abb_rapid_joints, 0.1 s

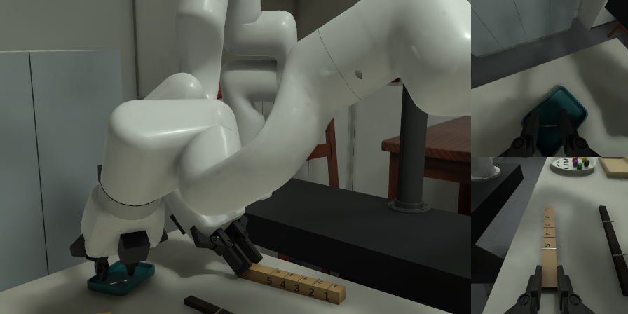R joints 35 19 -7 134 82 47 -143, 402 -10 32, -14 71 -69, 98 19 0, 21. L joints 174 -61 -128 89 -11 39 -77, 553 -108 39, -20 -57 -80, -95 33 0, 31. Camera 938 516 340, -69 -69 -21, -71 71 -1
T_ROB_R: MoveAbsJ [35.0,19.1,-6.9,134.4,82.2,46.7,-142.9], vmax, fine, tool0;
T_ROB_R: g_MoveTo 21.2;
T_ROB_L: MoveAbsJ [173.8,-60.9,-128.1,89.4,-10.5,39.1,-77.0], vmax, fine, tool0;
T_ROB_L: g_MoveTo 31.2;

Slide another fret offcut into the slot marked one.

T_ROB_R: MoveAbsJ [35.0,19.1,-6.9,134.4,82.3,46.6,-142.9], vmax, fine, tool0;
T_ROB_R: g_MoveTo 0.0;
T_ROB_L: MoveAbsJ [172.1,-59.0,-127.1,91.3,-10.2,39.2,-76.3], vmax, fine, tool0;
